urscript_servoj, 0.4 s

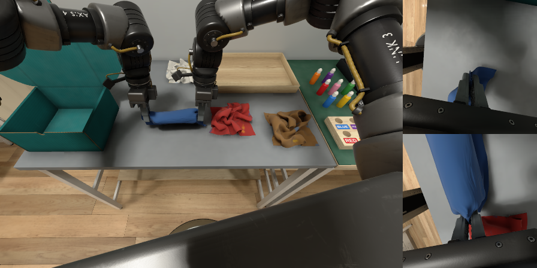R joints 110 16 -117 97 -60 29 95, 496 -108 69, -21 14 -97, 95 -21 -23, 7. L joints 109 -2 -123 74 -72 38 59, 537 74 68, -22 8 -97, 95 -21 -23, 6. Torso joints 629. Base. Head -14 55. Camera 120 -18 514, 56 -14 -82, -24 -97 0
servoj([1.9124, 0.2859, -2.0443, 1.6958, -1.0509, 0.5099, 1.6638]) # right
rq_move(239) # right
servoj([1.8998, -0.0383, -2.1434, 1.2896, -1.2551, 0.6662, 1.0368]) # left
rq_move(241) # left
set_torso([0.629])
set_base([0.000, 0.000, 0.0000])
set_head([-0.2435, 0.9609])

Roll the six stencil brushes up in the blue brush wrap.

servoj([1.8707, 0.3184, -2.0020, 1.7252, -1.0387, 0.6279, 1.6944]) # right
rq_move(244) # right
servoj([1.9206, -0.0614, -2.2239, 1.3234, -1.2498, 0.8479, 1.0253]) # left
rq_move(244) # left
